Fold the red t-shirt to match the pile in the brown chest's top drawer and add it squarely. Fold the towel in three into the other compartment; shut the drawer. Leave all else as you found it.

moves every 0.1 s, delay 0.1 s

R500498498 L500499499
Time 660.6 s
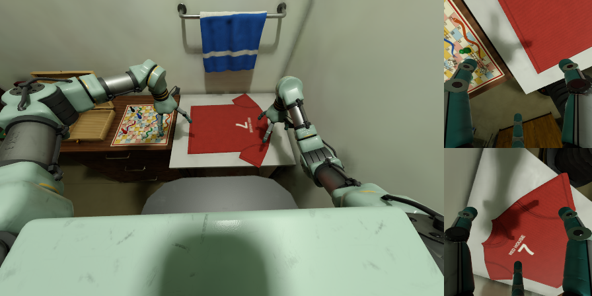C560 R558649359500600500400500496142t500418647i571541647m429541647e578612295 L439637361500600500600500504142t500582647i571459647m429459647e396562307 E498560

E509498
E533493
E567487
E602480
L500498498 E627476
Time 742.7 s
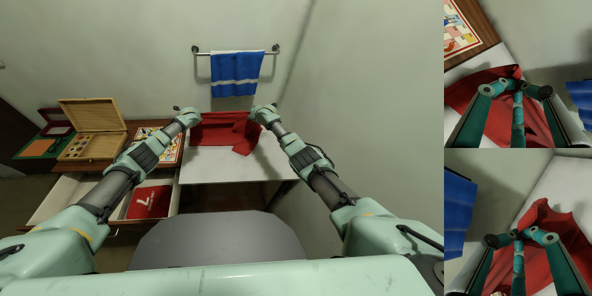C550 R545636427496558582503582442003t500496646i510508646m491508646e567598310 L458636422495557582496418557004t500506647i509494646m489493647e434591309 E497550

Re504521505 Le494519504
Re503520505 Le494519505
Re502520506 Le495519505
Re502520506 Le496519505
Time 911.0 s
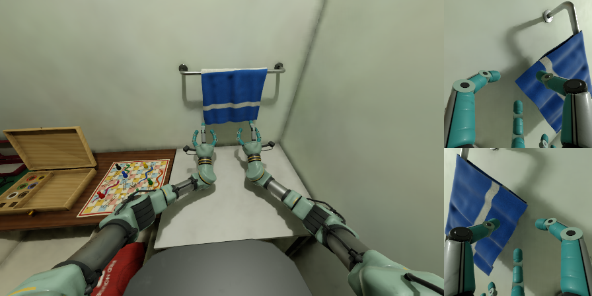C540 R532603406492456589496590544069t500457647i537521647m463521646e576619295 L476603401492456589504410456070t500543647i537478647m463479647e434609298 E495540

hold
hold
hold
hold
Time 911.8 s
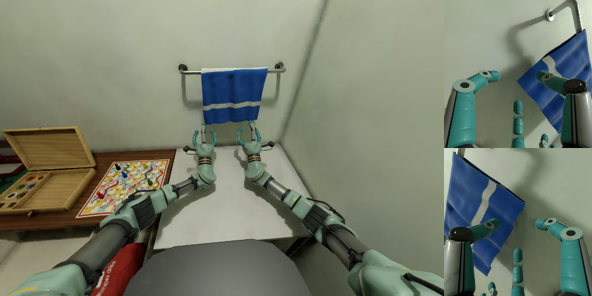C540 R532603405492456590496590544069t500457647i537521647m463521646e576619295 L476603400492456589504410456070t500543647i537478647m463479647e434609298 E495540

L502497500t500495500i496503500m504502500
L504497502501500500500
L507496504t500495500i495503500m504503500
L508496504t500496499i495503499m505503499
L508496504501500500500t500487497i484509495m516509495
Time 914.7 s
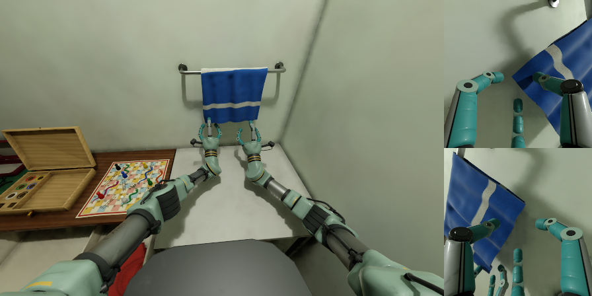C540 R532603405492456590496590544069t500457647i537521647m463521646e576619294 L482601411492453588504412453064t500540646i534480646m465480646e454601302 E495540

L499495499
L499495499501499500500
L499495499
L499494498
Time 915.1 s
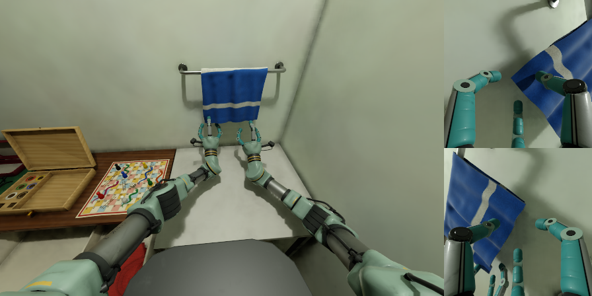C540 R532603405492456590496590544069t500457647i537521647m463521646e576619294 L482600412492453588504412453067t500542646i536480646m464479646e455601302 E495540

L499491497500500500500
L498489497
L498488497
L498488497
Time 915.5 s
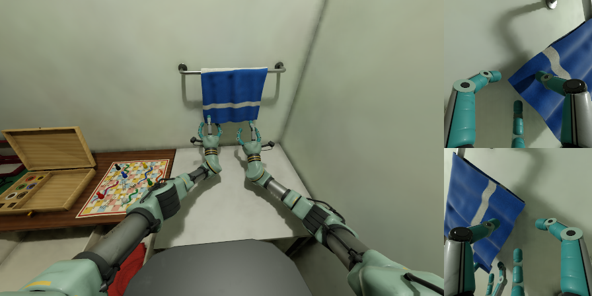C540 R532603405492456590496590544069t500457647i537521647m463521646e576619294 L482598412492453588505412453068t500542646i536480646m464479646e453601303 E495540

L499489497
L499489497
L499489498
hold
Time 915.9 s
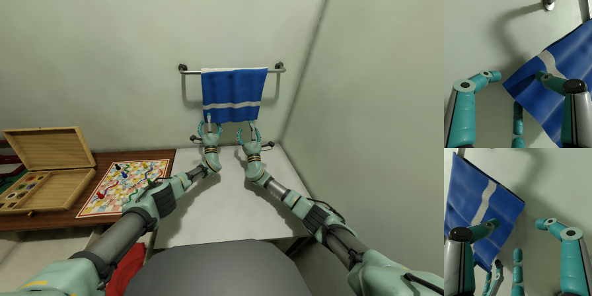C540 R532603405492456590496590544069t500457647i537521647m463521646e576619294 L482595412492453588504412453068t500542646i536480646m464479646e450600303 E495540

L499494498
hold
hold
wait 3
L497497496
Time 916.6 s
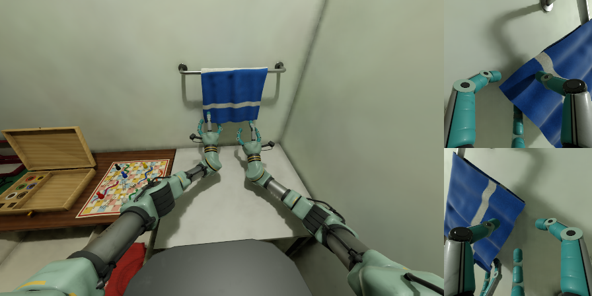C540 R532603405492456590496590544069t500457647i537521647m463521646e576619294 L482594412492453588505412453068t500542646i536480646m464479646e450600304 E495540

hold
hold
hold
hold
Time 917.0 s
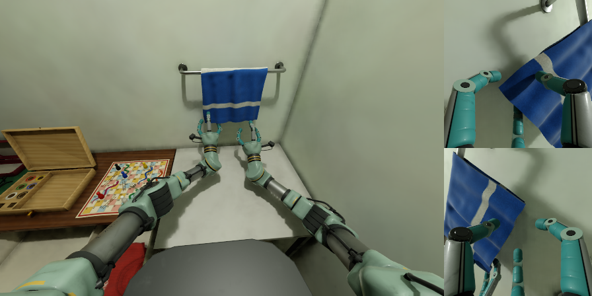C540 R532603405492456590496590544069t500457647i537521647m463521646e576619294 L481594411492453588504412453068t500542646i536480646m464479646e448600303 E495540

hold
Lt500495500i496502500m504502500
L499498497
L499499496t500495500i496502500
Lt500495500i496502500m504502500
L499499496t500495500i496502500
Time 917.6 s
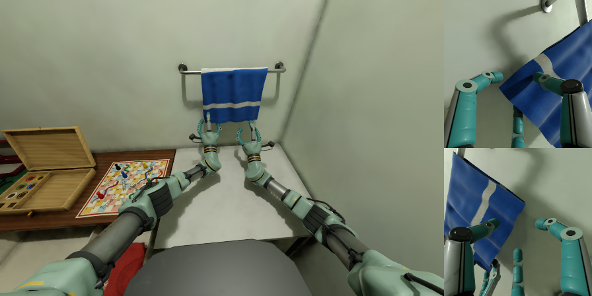C540 R532603405492456590496590544069t500457647i537521647m463521646e576619294 L481594411492453588504412453059t500536647i532482646m467481646e448601303 E495540

L499498496t500495500i496502500m504502500
L499498496t500495500i496502500m504502500
L499498496t500495500i496502500
L499498496t500495500i496502500m503502500
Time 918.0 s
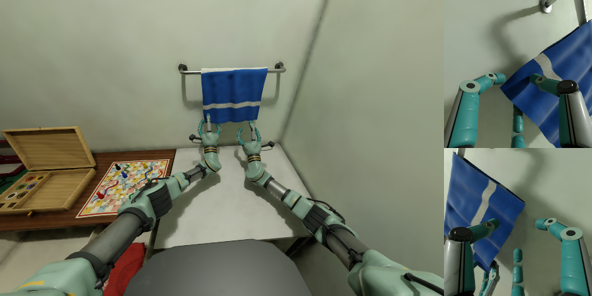C540 R532603405492456590496590544069t500457647i537521647m463521646e576619294 L481595411492453588505412453047t500530646i527484646m472483646e447601303 E495540

L499498496t500495500i496502500m503502500
L499498496t500495500i496502500m503502500
L499498496t500495500i496503500m503502500
L499498496t500495500i496503500m503502500
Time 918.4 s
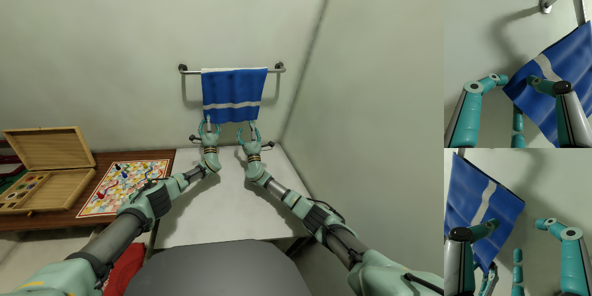C540 R532603405492456590496590544069t500457647i537521647m463521646e576619294 L481595410492453588504412453037t500523646i523486646m475486646e447601303 E495540

L499498496t500495500i496503500m503502500
Lt500495500i496502500m503502500
L499498496t500495500i496502500m503502500
Lt500495500i496502500m503502500
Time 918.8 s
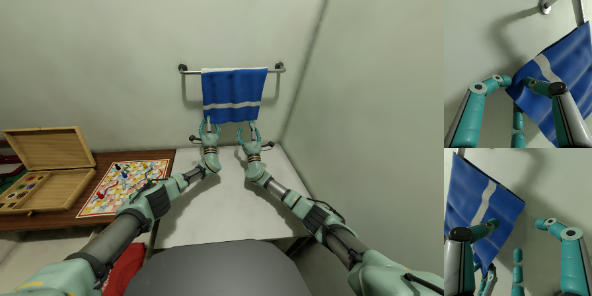C540 R532603405492456590496590544069t500457647i537521647m463521646e576619294 L481595409492453588504412453026t500517647i518489647m478488646e446602303 E495540

L499499496t500495500i496502500m503502500
L499499496t500495500i496503500m503502500
Lt500495500i496503500m504502500
Lt500495500i496503500
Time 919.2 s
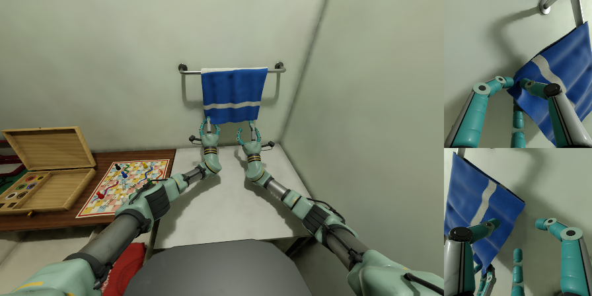C540 R532603405492456590496590544069t500457647i537521647m463521646e576619294 L481595409492453588505412453016t500511647i514492647m482490646e445602302 E495540

Lt500495500i495503500m504502501
Lt500494500i495503500
Lt500494499i494503499m504502500
Lt500492499i493504499m505503500
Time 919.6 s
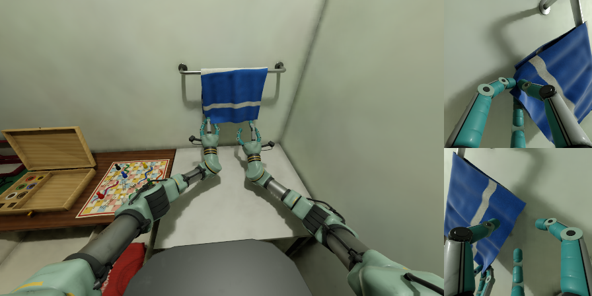C540 R532603405492456590496590544069t500457647i537521647m463521646e576619294 L481595409492453588505412453009t500507648i511493648m486492647e445602302 E495540

Lt500496498i497502498m506503499
Lm506503499
Lm507504499
Lt500490495i489508494m509505495
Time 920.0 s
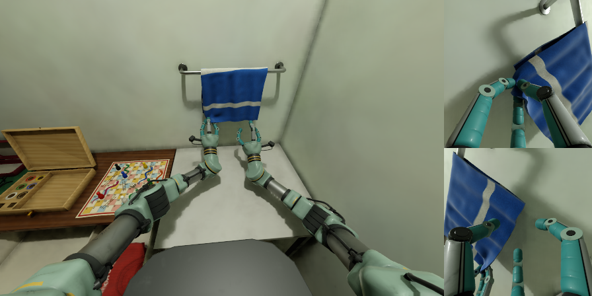C540 R532603405492456590496590544069t500457647i537521647m463521646e576619295 L481595409492453588504412453007t500507648i511492648m488494648e445602302 E495540

Lt500477486i474517481m525514482
Lt500466475i463523465m536520466
Lt500464471i460525458m539523460
Li461524460
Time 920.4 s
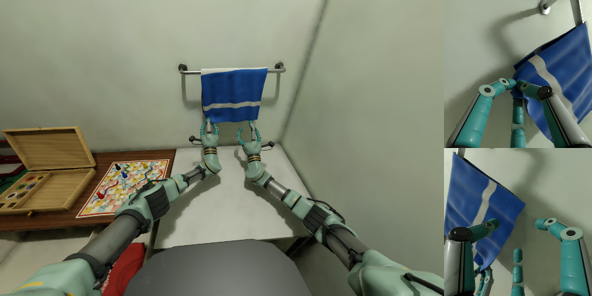C540 R532603405492456590496590544069t500457647i537521647m463521646e576619294 L481595409492453588504412453003t500505647i509493647m490494647e445602302 E495540

hold
hold
hold
hold
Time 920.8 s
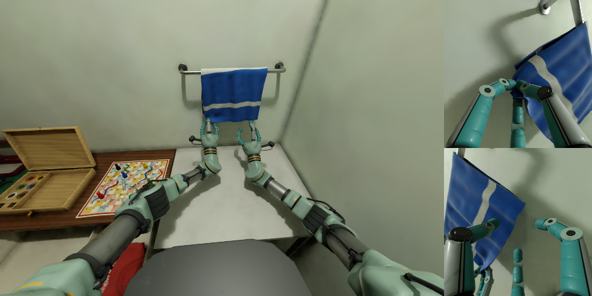C540 R532603405492456590496590544069t500457647i537521647m463521646e576619295 L481595409492453588504412453003t500505647i508493647m490494647e445602302 E495540

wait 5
L500497493499500500500
L500496487
L501495482
L501494480499501499500
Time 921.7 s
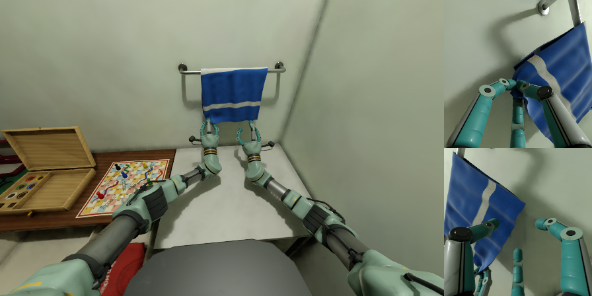C540 R532603405492456590496590544069t500457647i537521647m463521646e576619294 L482594406492454588505411454003t500505647i508493647m490494647e442604302 E495540

L501494480498501499500
L501493480
L501494480498500500500
L501494481
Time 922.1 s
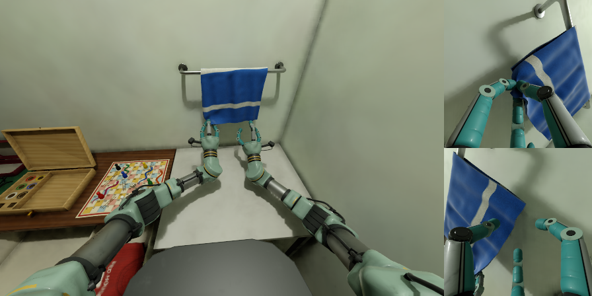C540 R532603405492456590496590544069t500457647i537521647m463521646e576619295 L482593401492456589504410456003t500505647i508493647m490494647e437606300 E495540

L500495486
L500496491
hold
hold
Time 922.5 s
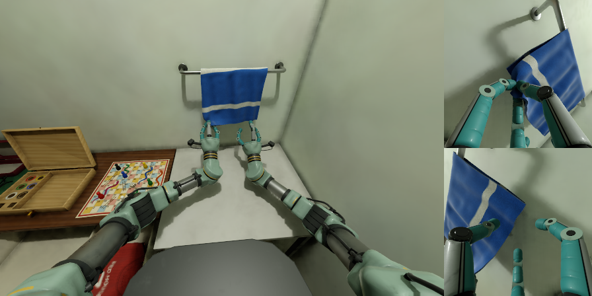C540 R532603405492456590496590544069t500457647i537521647m463521646e576619295 L483592398492456590504410456003t500505647i508493647m490494647e435608299 E495540

L499498498
hold
hold
hold
hold
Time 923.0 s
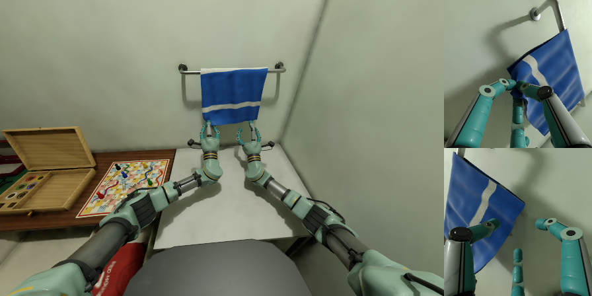C540 R532603405492456590496590544069t500457647i537521647m463521646e576619295 L483592397492456590504410456003t500505647i508493647m490494647e434608298 E495540

hold
R502496502501500500500
R505493505
R508490507502500500500
R509489508502500500500
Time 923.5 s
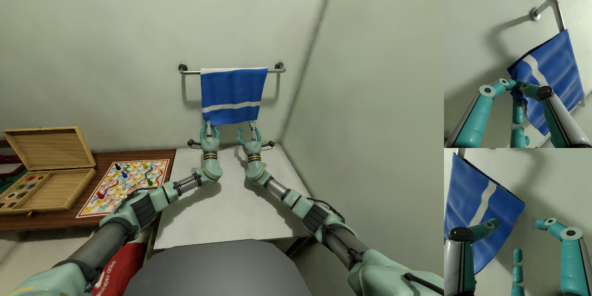C540 R533603406492456589496590544069t500457647i537521647m463521646e576618296 L482592397492456590504410456003t500505647i508493647m490494647e434608298 E495540

R509489508502500500500
R508490509502500500500
R506490510
R504490510
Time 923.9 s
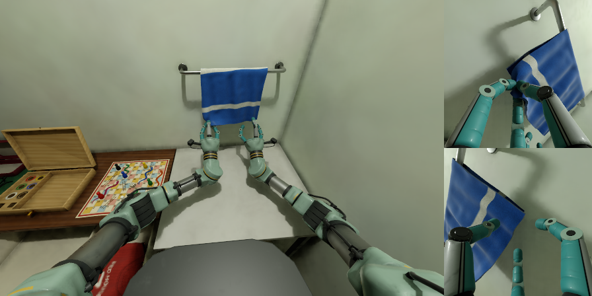C540 R536600409492454588496589546069t500457647i537521647m463521646e576616298 L482592397492456590504410456003t500505647i508493647m490494647e434608298 E495540

R502491511
R501491510
R500490507
R500488504
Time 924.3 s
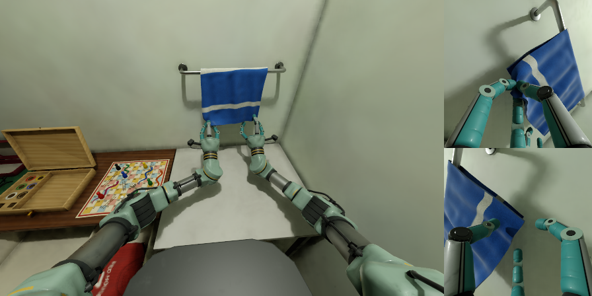C540 R537598413492453588496588547069t500457647i537521647m463521646e575613300 L482592397492456590504410456003t500505647i508493647m490494647e434608298 E495540

R500487501
R500485500
R499485499
R499486499
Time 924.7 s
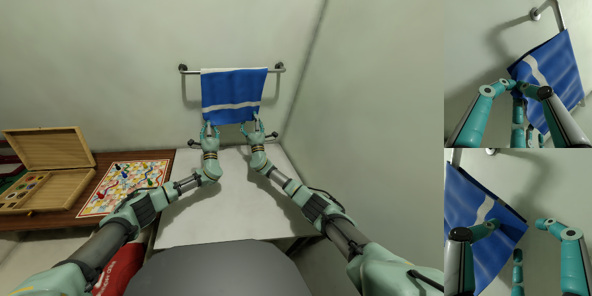C540 R537594414492453588496588547069t500457647i537521647m463521646e576612301 L483592397492456589504410456003t500505647i508493647m490494647e434608298 E495540

R499489498
hold
hold
hold
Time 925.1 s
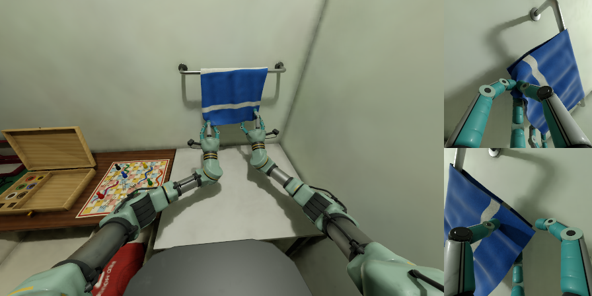C540 R537592414492453588496588546069t500457647i537521647m463521646e577612301 L482592397492456590504410456003t500505647i508493647m490494647e434608298 E495540

hold
R499498499
hold
hold
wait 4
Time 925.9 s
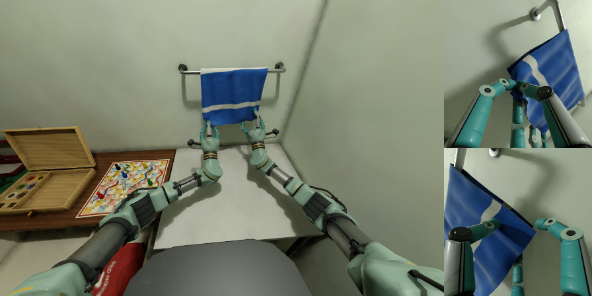C540 R537592414492453588496588547069t500457647i537521647m463521646e576612301 L482592397492456590504410456003t500505647i508493647m490494647e434608298 E495540

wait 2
R499498498t500505500i496497500m504498500
R499498497
Rt500505500i495498500m504498500
R500498497t500505500i495498500m504498500
R500498497t500505500i495498500m504498500
